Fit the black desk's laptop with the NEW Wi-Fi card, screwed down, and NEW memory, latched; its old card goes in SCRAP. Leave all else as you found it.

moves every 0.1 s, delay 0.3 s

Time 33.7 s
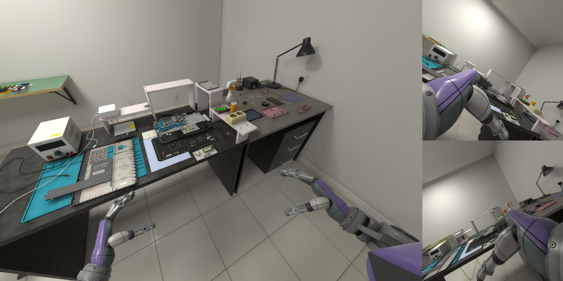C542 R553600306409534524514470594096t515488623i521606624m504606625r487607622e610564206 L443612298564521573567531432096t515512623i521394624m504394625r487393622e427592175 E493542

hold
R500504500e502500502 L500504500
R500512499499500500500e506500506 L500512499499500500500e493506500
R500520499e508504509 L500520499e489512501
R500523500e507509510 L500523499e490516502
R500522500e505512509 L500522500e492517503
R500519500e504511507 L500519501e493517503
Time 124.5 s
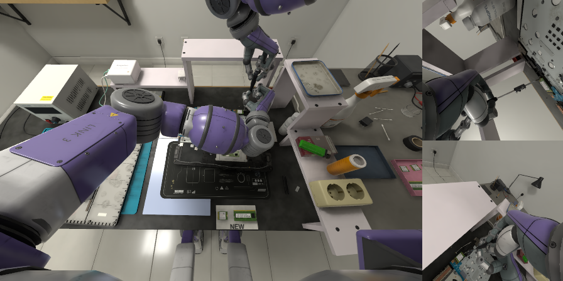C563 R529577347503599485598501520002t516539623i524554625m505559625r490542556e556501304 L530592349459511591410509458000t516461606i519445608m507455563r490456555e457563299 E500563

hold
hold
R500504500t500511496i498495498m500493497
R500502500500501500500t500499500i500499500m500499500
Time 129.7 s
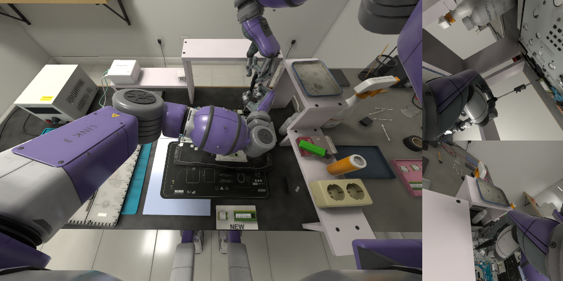C563 R530576347489599488577501436021t515529624i524565625m506565625r490540566e550511307 L530592349458511590410509457000t516461606i519445608m507455563r490456555e458563299 E500563

hold
hold
hold
Rt501511500i497495500m498494500
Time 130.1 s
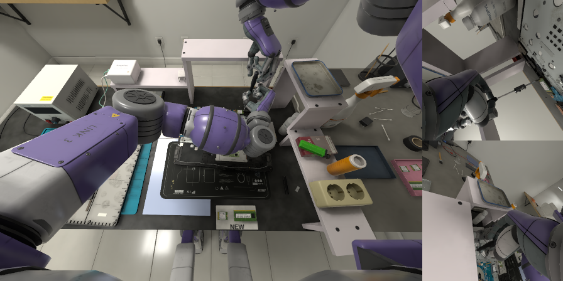C563 R531576348489599488577501436021t515529624i524565625m506565625r490540566e550512307 L530592349458511590410509457000t516461606i519445608m507455563r490456555e458563299 E500563

hold
Rt501510499i498495500m498494500
Rt500506499m498493499
Rt500509498
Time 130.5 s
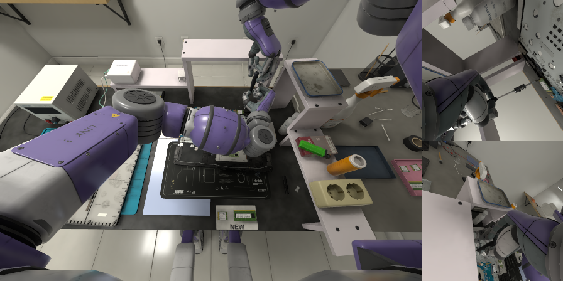C563 R531576348489599488577501436014t516534625i522563626m505563626r490540566e550512307 L530592349458511590410509457000t516461606i519445608m507455563r490456555e458563299 E500563

Rt500513496m499492498
Rt499514495m501491496
Rm503490496
Rt497510496
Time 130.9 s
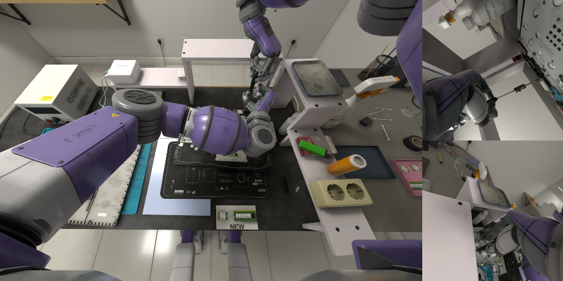C563 R531576348489599489577501436006t517539625i521559626m502561627r490540566e550512307 L530592349458511590410509457000t517461606i519445608m507455563r490456555e458563299 E500563

Rt495508496
hold
hold
Rt497500500m500499499
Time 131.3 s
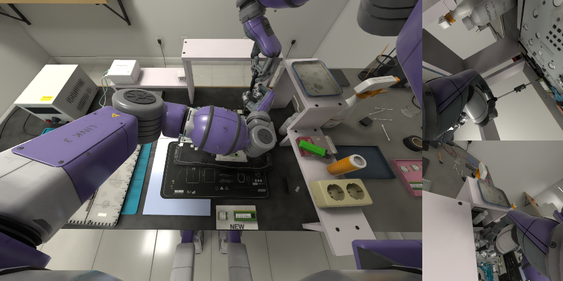C563 R531576348489599488577501436003t518542624i521559625m504561627r490540566e550512307 L530592349458511590410509457000t517461606i519445608m507455563r490456555e458563299 E500563

Rt500501500m499500500
Rt500499500i500501500m500501500
Rt500499500i500502500m500501500
Rt499498500i500503500m500502500
Rt499497500i500504500m500503500
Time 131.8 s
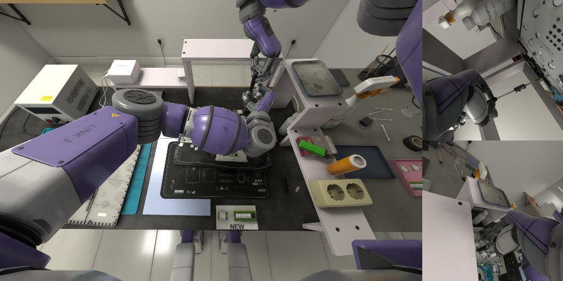C563 R531576348489599488577501436005t518541624i521559625m504562627r490540566e550512307 L530592349458511590410509457000t517461606i519445608m507455563r490456555e458563299 E500563

Rt498490500i501505500m501504499
Rt497488500i502503500m501501499
Rt498492501i502500500m502499499
Rt498498500
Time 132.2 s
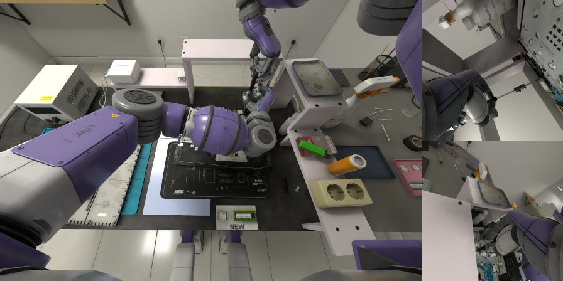C563 R531576348489599488577501436009t518539624i521562625m504564627r490540566e550512307 L530592349458511590410509457000t517461606i519445608m507455563r490456555e458563299 E500563

Rm501499499
Lt507474481i508529472
hold
R499500500
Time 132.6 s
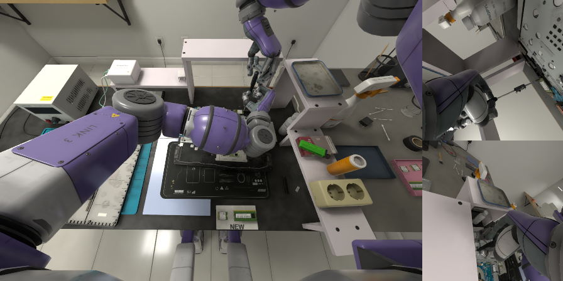C563 R531576348489599488577501436021t516529624i523564625m506565626r490540566e550512307 L530592349458511590410509457000t517461606i519445608m507455563r490456555e458563299 E500563

R498500499
hold
R499500500
R500500500
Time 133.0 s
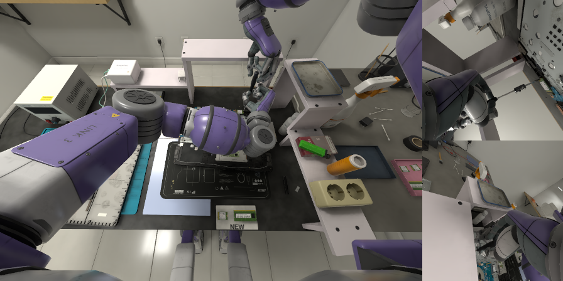C563 R531576348489599489577501436020t515530624i523564625m506565625r490540566e550512307 L530592349458511590410509457000t517461606i519445608m507455563r490456555e458563299 E500563

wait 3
Rt500503500i500495500m500495500
hold
Rt500503501i500495500m500495500
Rt500503501i500495500m500501500
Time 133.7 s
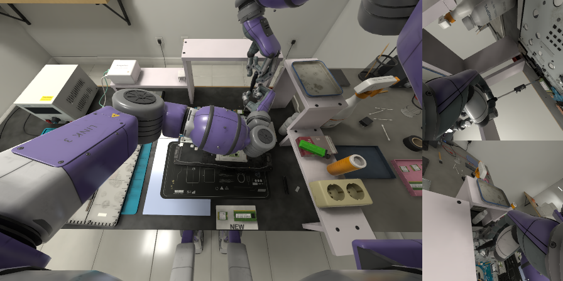C563 R530576348489599489577501436020t515530624i523564625m506565625r490540566e550512307 L530592349458511590410509457000t517461606i519445608m507455563r490456555e458563299 E500563

Rt500504500i500495500
Rt500506500i500494500
Rt500506500i500494500
Rt500502499i500498499m500498499
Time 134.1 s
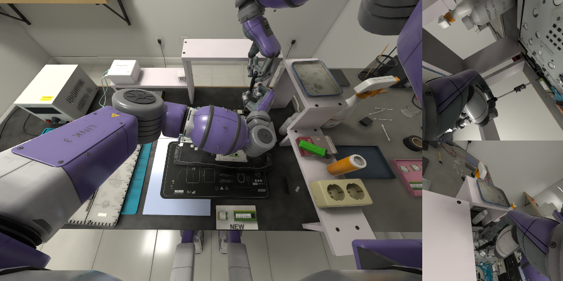C563 R531576348489599488577501436012t515533625i523559626m506561626r490540566e550512307 L530592349458511590410509457000t517461606i519445608m507455563r490456555e458563299 E500563

Rt501508497i499495497m500495498r500500499
Rt502515494i498492496m499491497r500500497
Rt502520492i498491495m499490496
Rt502516494i498493497m499492497r500500497
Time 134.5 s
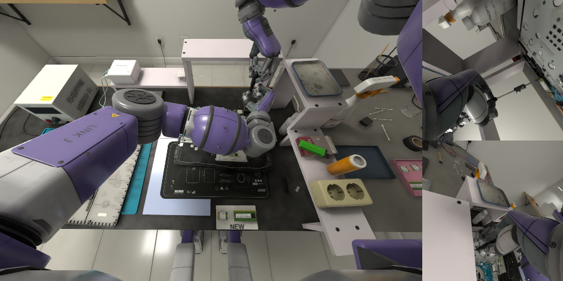C563 R530576348489599489577501436007t515537625i524554627m506563626r490540566e550512307 L530592349458511590410509457000t517461606i519445608m507455563r490456555e458563299 E500563

Rt502513495i498495498m500492497r500500497
hold
Rr500500497
Rt502513496
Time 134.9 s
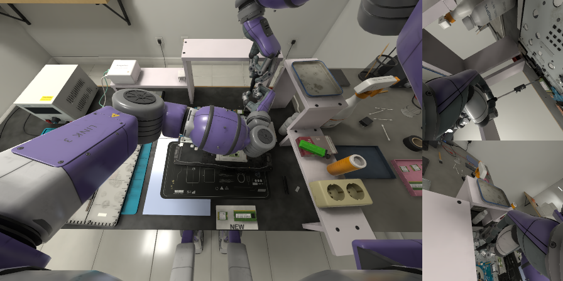C563 R530576348489599489577501436003t515539624i524551625m506562625r490540562e550512307 L530592349458511590410509457000t517461606i519445608m507455563r490456555e458563299 E500563

Rr500501497
hold
hold
Rt501507498i500498499m500496498
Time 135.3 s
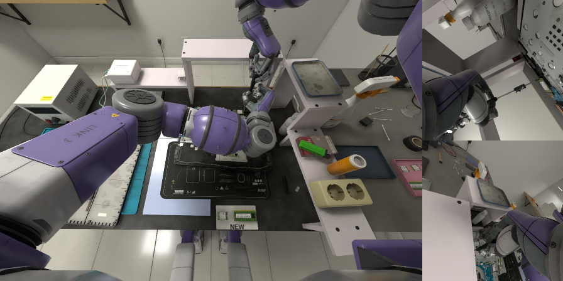C563 R531576348490599488577501436004t515538624i523552625m506562625r490540559e550512307 L530592349458511590410509457000t517461606i519445608m507455563r490456555e458563299 E500563

Rt500500499i500499500m500499500r500499501
Rt500499500i500501500m500501500
Rt500498500i499502500m500501500
Rt500498500i500503500m500502500
Rt500498500i500503500m500503500
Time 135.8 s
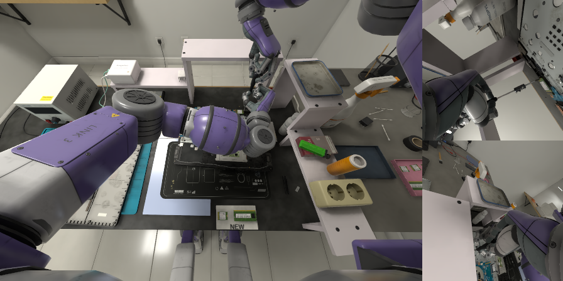C563 R530576348489599489577501436005t514537624i524552625m506563626r490541557e550512307 L530592349458511590410509457000t517461606i519445608m507455563r490456555e458563299 E500563

Rt500498500i500503500
Rt500498500m500501500
Ri500502500m500498500
Rm500497500
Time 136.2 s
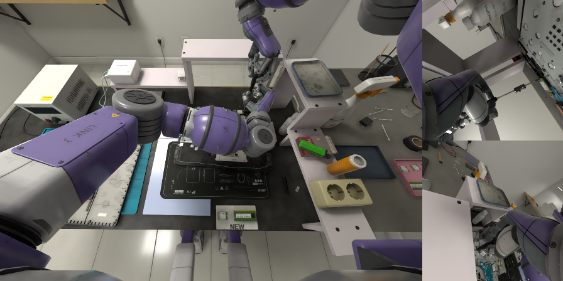C563 R530576348489599489577501436010t514535624i524555625m506565626r490540558e550512307 L530592349458511590410509457000t517461606i519445608m507455563r490456555e458563299 E500563

R500500500m500496500
R499500499i500499500
hold
hold
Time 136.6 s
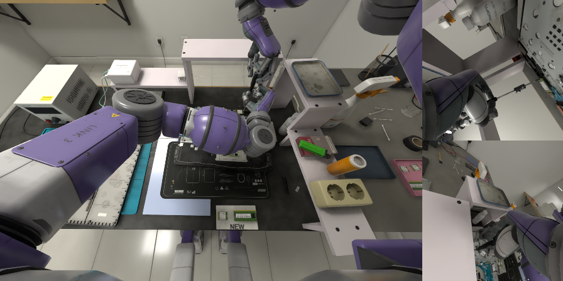C563 R530576348489599488577501436013t514533624i523558625m506565626r490540558e550512307 L530592349458511590410509457000t517461606i519445608m507455563r490456555e458563299 E500563

R500500500
hold
Ri499499499
Rt501502500i500499500m500497499r500500508
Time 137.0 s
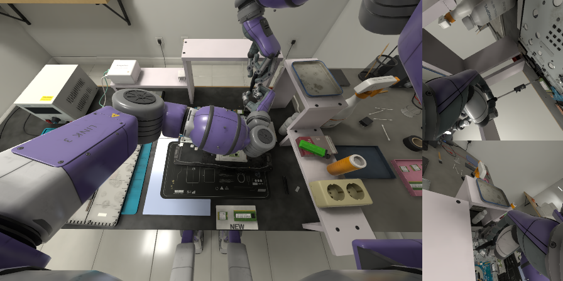C563 R530576347489599489577501436012t514533624i524558625m506563626r490540558e550511307 L530592349458511590410509457000t517461606i519445608m507455563r490456555e458563299 E500563

Rt502512496i499494498m500493497r500500507
Rt504530487i497485494m499484492r500501503
Rt505534482i496482492m499482490r500500497
Rt504527488i497486494m499486493r500500497
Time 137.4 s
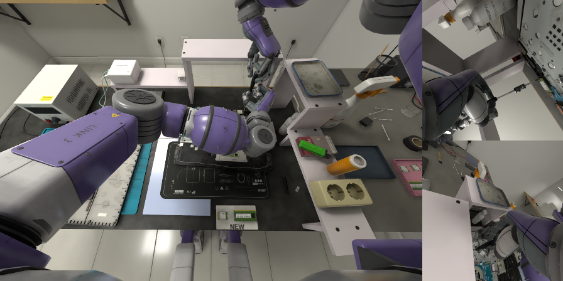C563 R530576347489599489577501436011t514533624i523557625m506562626r490540560e551511307 L530592349458511590410509457000t517461606i519445608m507455563r490456555e458563299 E500563

Rt505528486i498484493m500485492r500500497
Rt506531483i499482491m500483491r500500497
Rt504525489i499485494m500486494
Rt504523490i500486494m500487494r500501497
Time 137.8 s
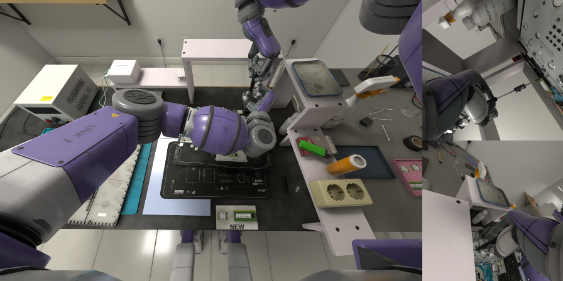C563 R530576347490599489577501436004t514538623i521556625m505560625r490540562e550511307 L530592349458511590410509457000t517462606i519445608m507455563r490456555e458563299 E500563

Rt504524489i499486494m500486493
Rt502518493i498491496m500490495r500501498
Rt501513495i498494498m500492496r500501499
Rt501512496
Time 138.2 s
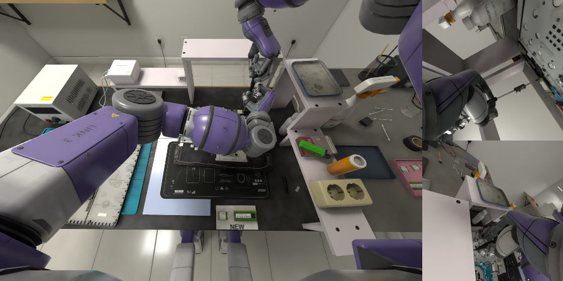C563 R530576347490599489577501436003t515539623i524555625m505559625r490541558e550511307 L530592349458511590410509457000t517461606i519445608m507455563r490456555e458563299 E500563

R500501500t501511496i499495498m500493497r500501499 Lt504486491i504518488
R500502500t501510496m500493497 Lt500501500i500501500
R500503500 Li500499500
R500504501t502514495i498494498m500492496 Lt500501500i500498500
